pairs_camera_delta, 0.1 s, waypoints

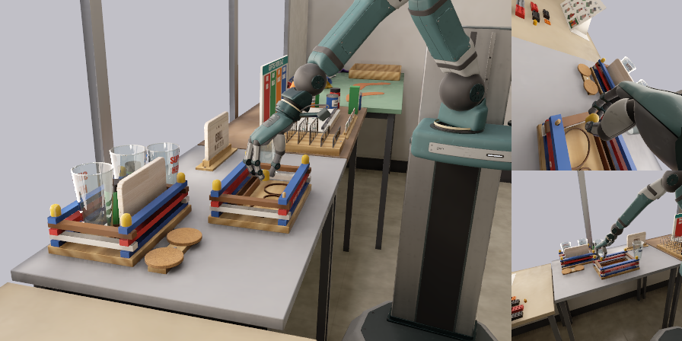R 24 4 1169, -2 95 32, -92 11 -38, 14, tips 16 33 123, 24 61 125, 7 62 124. Base. Camera 1312, 1 -95 -32

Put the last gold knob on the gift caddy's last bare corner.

position x=+39 y=+21 z=-28 rotation rx=-0.2 ry=-4.0 rz=-1.9 grip=-14 thumb thumb_x=+1 thumb_y=+10 thumb_z=-3 index index_x=-1 index_y=-5 index_z=-2 middle middle_x=+0 middle_y=-5 middle_z=-2
